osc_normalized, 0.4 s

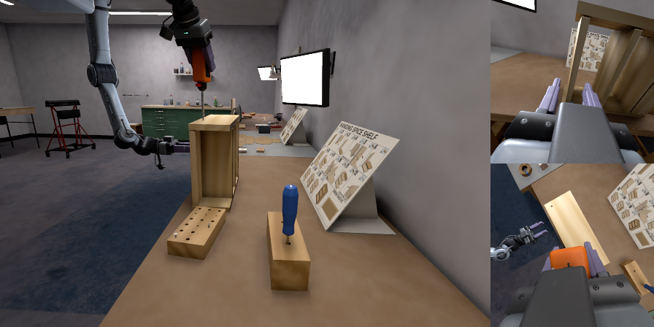R 451 -25 1303, 25 50 -83, 90 -44 0, 46. L 368 204 998, 99 -14 -1, -14 -99 0, 45. Base. Camera 519 -817 1227, 8 96 -28, 100 -8 2

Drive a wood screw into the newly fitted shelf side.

[0.001, -0.001, -0.026, 0.000, 0.000, 0.000, 0.23, 0.000, 0.000, 0.000, 0.000, 0.000, 0.000, 0.04, 0.000, 0.000, 0.000]
